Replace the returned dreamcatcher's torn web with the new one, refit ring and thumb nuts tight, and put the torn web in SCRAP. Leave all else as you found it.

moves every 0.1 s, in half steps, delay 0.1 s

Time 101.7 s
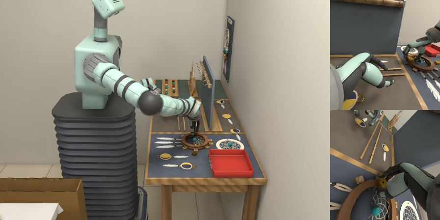C525 R535689595500600498546502589030t512518604i520560605m505561605e485618521 L506679631518567428403500476015t513480604i513442605m505464562e421677701

R498496502502588498500e465574496
R500496500500600498500
R502496500500610498500
R502496500500614498500
R500496500498614498500
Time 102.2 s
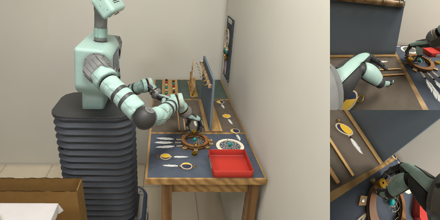C525 R535689595499600501599501515030t512518604i520560605m505561605e479634523 L506679631518567428403500476015t513480604i513442605m505464562e421677701

R498496500498614498500
R498498500498610498500
R496498503496598501500
R496498503496578501500e472568615
R496500501496542501500
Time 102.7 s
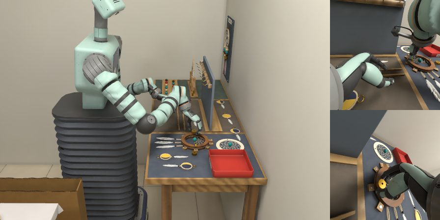C525 R535689595500600501571501430030t512518604i520560605m505561605e478654549 L506679631518567428403500476015t513480604i513442605m505464562e421677701

hold
hold
hold
hold
Rt500503500i500496500m500497500
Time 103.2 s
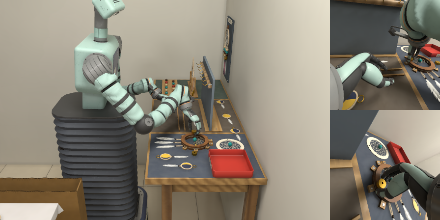C525 R535689595500600500557500418030t512518604i520560605m505561605e475659558 L506679631518567428403500476015t513480604i513442605m505464562e421677701

Rt500504500i500495500m500496500
Rt500504500i500495500m500496500
Rt500504500i500495500m500496500
Ri500499500m500496500
Rt500499500m500496500
Rm500495500
Rt500503499i499496499m500499499
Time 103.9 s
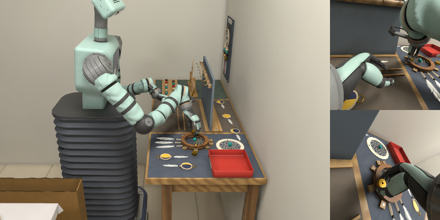C525 R535689595500600500557500418021t512521604i520556606m505554605e475659558 L506679631518567428403500476015t513480604i513442605m505464562e421677701

Rt501511498i499493499m500497499
Rt501512497i499493498m500496497
R498496500500494500500
R498496500500468500500t501511497i499493498m500495498e507484458
R498496500500438500500
R500496498500416500500t501511497i499492498m500494498
R500496498502404500500t501512497
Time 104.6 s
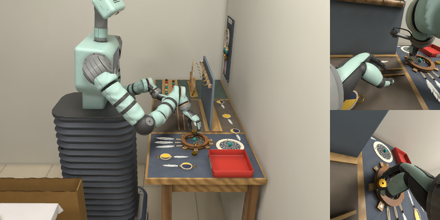C525 R535689595500600499576500434018t513523604i520554605m506554605e477655549 L506679631518567428403500476015t513480604i513442605m505464562e421677701

R498496500502400500500t501514497i499491498m499493498
R498496500500398502500t501515496
R498496500500398502500i498491497
R498498500502398502500m500493497
R496498501502398502500
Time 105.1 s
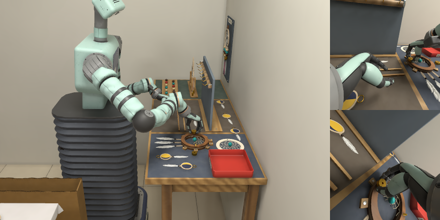C525 R535689595500600499597500523017t513524604i521554606m505553605e477637524 L506679631518567428403500476015t513480604i513442605m505464562e421677701

R498498498500398502500
R500498498500400502500
R500498498500404500500
R500496498500402500500
R500496500502400502500
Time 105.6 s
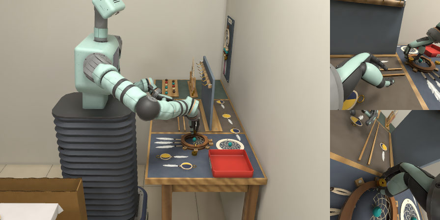C525 R535689595500600498537501593017t513524604i520555606m505553605e483623521 L506679631518567428403500476015t513480604i513442605m505464562e421677701

R498498500503398504500
R498498500500398502500
R498498500498398500500
R498496500498400500500t499513496i499489497
R498496498498412500500
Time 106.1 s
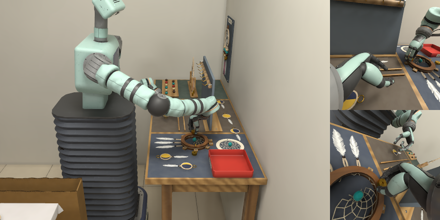C525 R535689595500600500452500588017t513525604i520555606m505554605e493626538 L506679631518567428403500476015t513480604i513442605m505464562e421677701

R498498498498428500500
R498498498498458500500
hold
hold
R498496498500502500500t501511497i498493498m500494498
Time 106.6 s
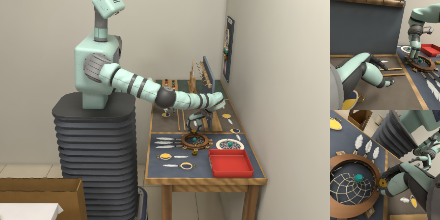C525 R535689595500600500409500542017t512524604i521554605m505554605e498625553 L506679631518567428403500476015t513480604i513442605m505464562e421677701

R498496498500510500500t501504499i499498499m500498499
R498498498500538500500t500499500i500501500m500501500
R498498498500568498500i500501500m500501500e481502438
R498498498500592498500t501498500i500502500m500502500
R498498498502608500500t501498500i500502500m500502500
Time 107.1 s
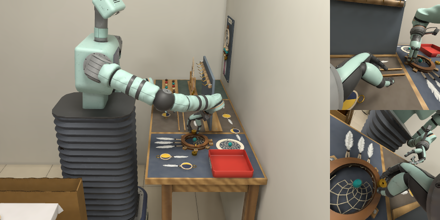C525 R535689595500600499424501565020t511522604i521555606m505555605e496626545 L506679631518567428403500476015t513480604i513442605m505464562e421677701

R498496498502614500500t501496500i500506500m500504500
R498496498502614500500t501497500i500505500m500505500e455486419
R498496500502606498500i499503500
R498496502502600498500
R497496505504594499500m501500500e477494472
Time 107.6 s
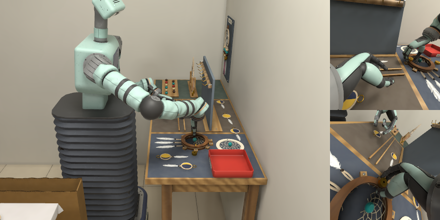C525 R535689594500600498517502598029t512519604i521561606m505561605e485623523 L506679631518567428403500476015t513480604i513442605m505464562e421677701

R493496507504590499500m500499500e463550486
R496496503502592498500e462576501
R500496500502602498500
R500496502502612498500
R500496502500616498500
